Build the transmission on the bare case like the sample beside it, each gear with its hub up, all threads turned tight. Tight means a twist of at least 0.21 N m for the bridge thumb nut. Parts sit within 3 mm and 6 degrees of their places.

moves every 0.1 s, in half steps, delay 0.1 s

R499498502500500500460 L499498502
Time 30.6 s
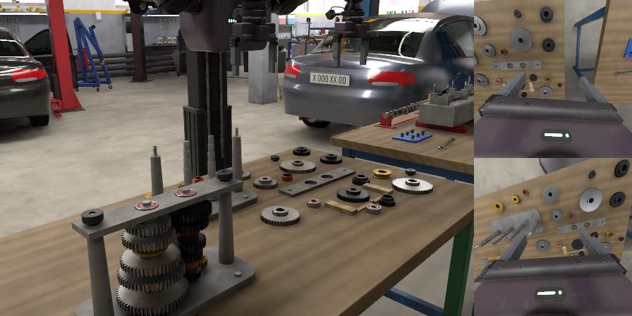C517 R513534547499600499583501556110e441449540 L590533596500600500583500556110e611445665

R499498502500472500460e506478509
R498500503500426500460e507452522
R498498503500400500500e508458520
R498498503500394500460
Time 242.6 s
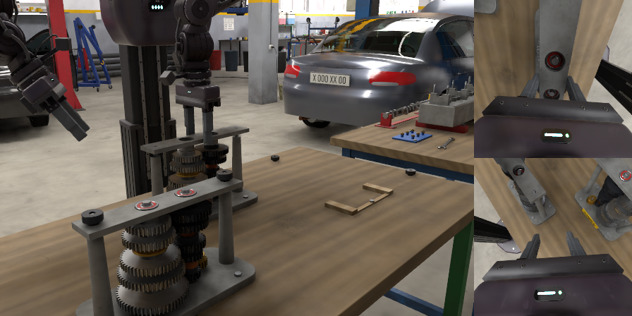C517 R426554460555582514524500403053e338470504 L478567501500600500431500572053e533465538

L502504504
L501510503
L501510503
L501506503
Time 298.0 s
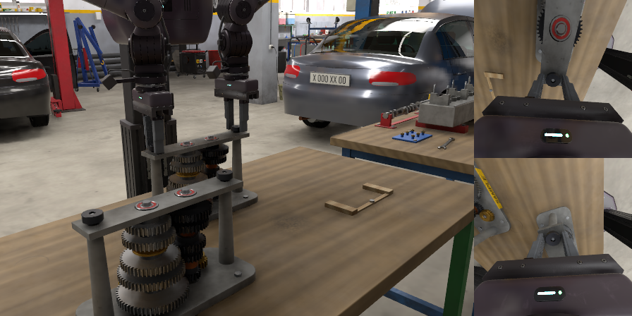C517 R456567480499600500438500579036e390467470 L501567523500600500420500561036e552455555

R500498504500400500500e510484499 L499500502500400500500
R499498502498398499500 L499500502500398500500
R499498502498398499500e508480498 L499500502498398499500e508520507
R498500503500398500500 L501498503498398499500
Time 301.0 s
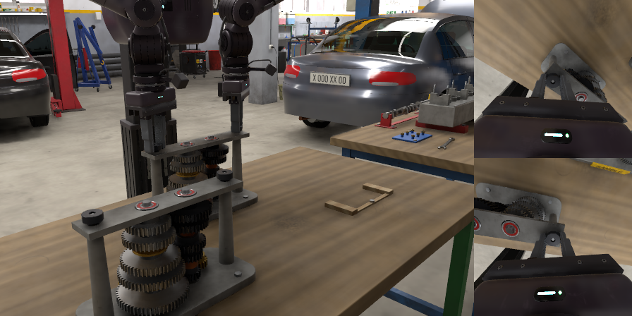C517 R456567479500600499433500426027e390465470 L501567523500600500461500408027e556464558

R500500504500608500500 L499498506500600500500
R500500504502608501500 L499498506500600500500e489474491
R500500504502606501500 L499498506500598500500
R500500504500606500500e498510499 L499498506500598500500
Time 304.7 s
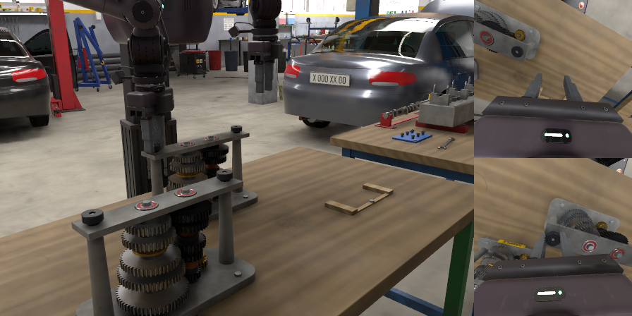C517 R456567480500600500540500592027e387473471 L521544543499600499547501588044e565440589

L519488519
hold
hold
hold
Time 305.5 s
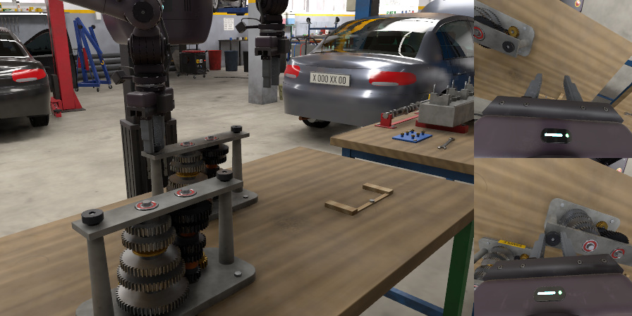C517 R456567480500600500541500591037e387473471 L525542547500600500547500588044e567443599

hold
hold
R497494501
R497474501e501472498
R491450499e497444501 Le500496496
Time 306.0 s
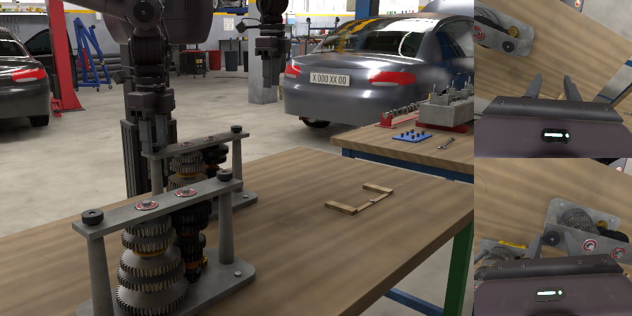C517 R456566480500600500542500591044e387471471 L525542547500600500547500588044e567442599

R472440492e471436506
R448440485e446444517
R426444479e428462527
R413452474e416474536
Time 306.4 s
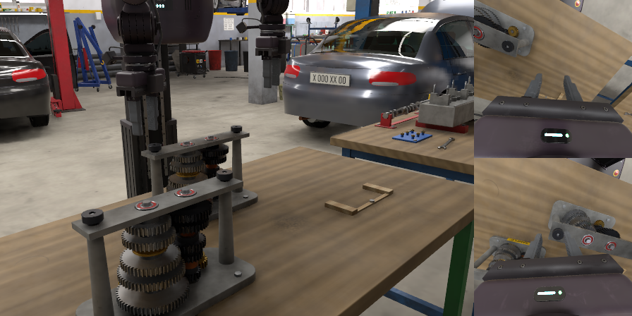C517 R448554477500600500542500591044e375459475 L525542547500600500547500588044e567442599

R410458472e412482543
R413460474e417498546
R433468479500500500500e440504538
R454478487
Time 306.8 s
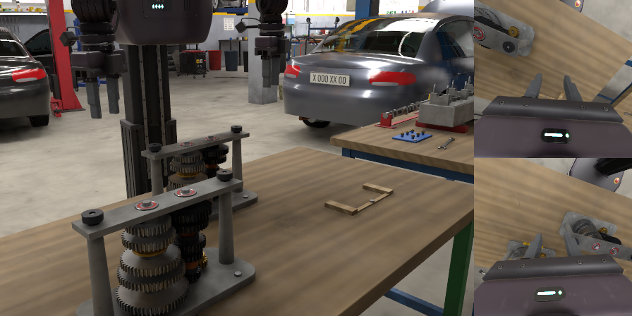C517 R430545471500600500542500591044e360458483 L524542546500600500547500588044e567442599

R478488494
R494496499 L501500503
hold
hold
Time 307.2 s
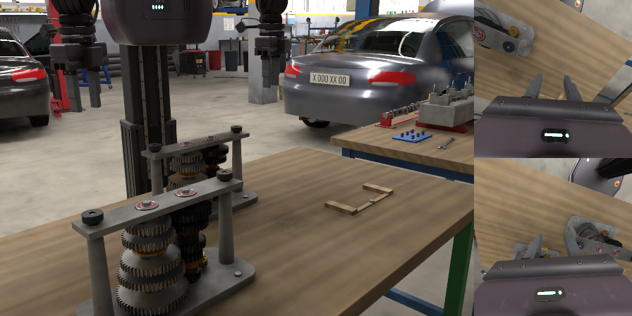C517 R424542469500600500542500591044e355459487 L524542546500600500547500588044e567443599

R500498504
hold
hold
hold
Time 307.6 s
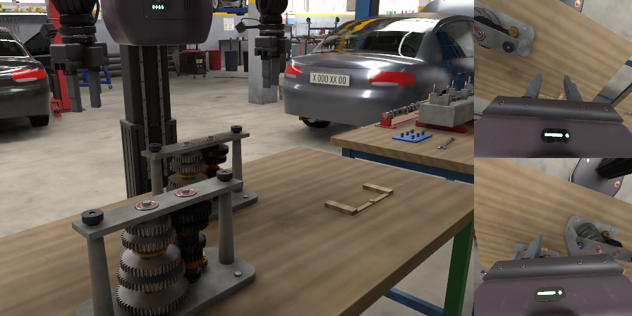C517 R424542469500600500542500591044e355459487 L524542547500600500547500588044e567443599

hold
hold
hold
hold
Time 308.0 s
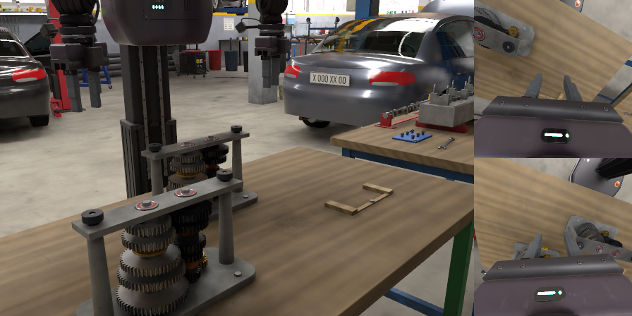C517 R424542469500600500542500591044e355459487 L524542546500600500547500588044e567443599

hold
hold
hold
hold
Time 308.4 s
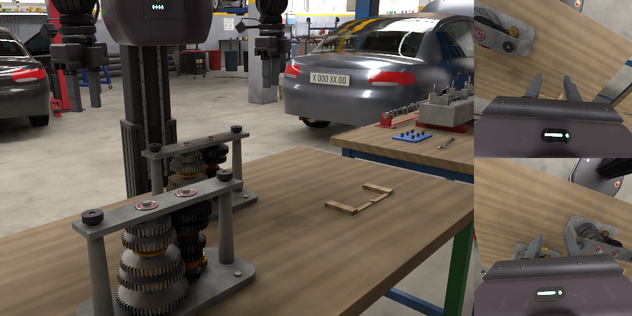C517 R424542469500600500542500591044e355459487 L524542546500600500547500588044e567443599

done
